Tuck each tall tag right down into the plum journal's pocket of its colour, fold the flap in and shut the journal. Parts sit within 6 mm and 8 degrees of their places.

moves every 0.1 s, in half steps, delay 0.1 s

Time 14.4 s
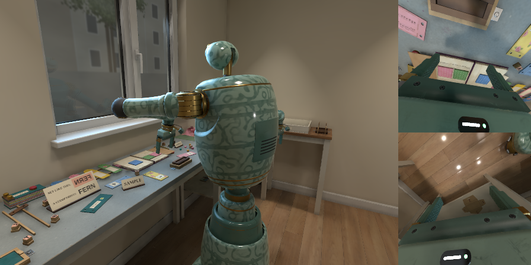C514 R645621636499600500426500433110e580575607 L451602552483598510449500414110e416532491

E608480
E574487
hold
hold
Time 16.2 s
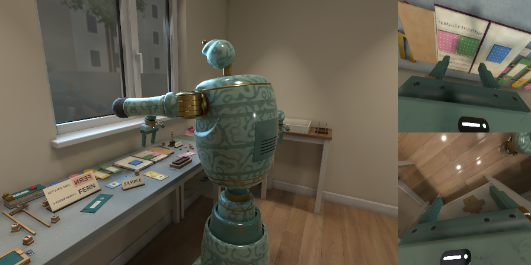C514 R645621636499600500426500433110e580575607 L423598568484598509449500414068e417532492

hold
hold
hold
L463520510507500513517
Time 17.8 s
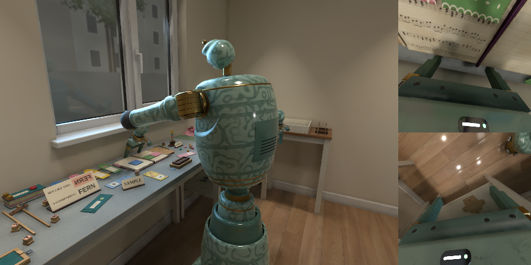C514 R645621636499600500426500433110e580575607 L396620579462590522449500414103e422547498

L529500485
L531502483
L529504483
L520504489
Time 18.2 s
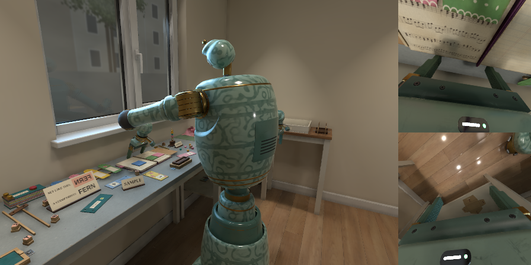C514 R645621636499600500426500433110e580575607 L401619576462590522449500414103e420546495

hold
hold
hold
L496482501500500500497
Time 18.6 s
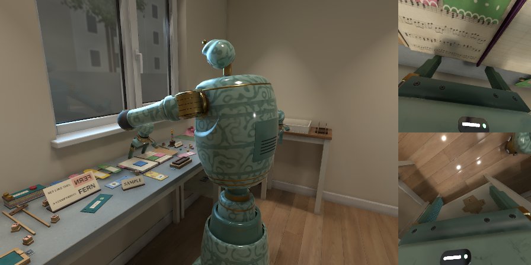C514 R645621636499600500426500433110e580575607 L403619575462590522449500414103e420546494

L490460500500500500486
L482444485
L478448464500502502496
L459466437503502503500
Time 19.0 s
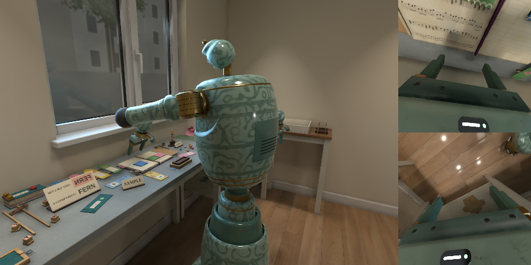C514 R645621636499600500426500433110e580575607 L401613574462590522449500414089e418543492

L446488422503500505497e478484419
L437498412503500505500
L437498412503502505497
L439500411503502505500
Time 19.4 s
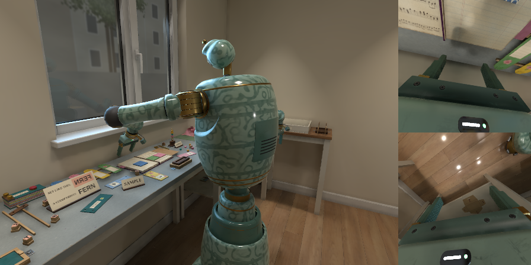C514 R645621636499600500426500433110e580575607 L389608557459588525449500414079e414539476

L437498412503500505497
L435498412503500505500
L438498414503500505497
L437498412503502505500e509486430
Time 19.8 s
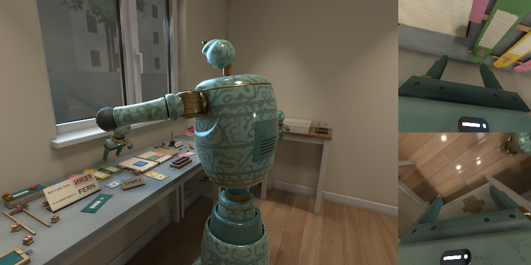C514 R645621636499600500426500433110e580575607 L376608538456585527448500415073e413538457

L437496412503502505497e512482434
L437498412504500507500
L437500412503500505500
L438504416503500505500
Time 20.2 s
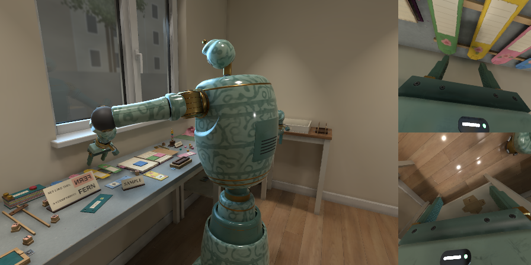C514 R645621636499600500426500433110e580575607 L362608520452583530447500415070e416535443

L440510423
L440520434
L444526443500500502497
L465520465
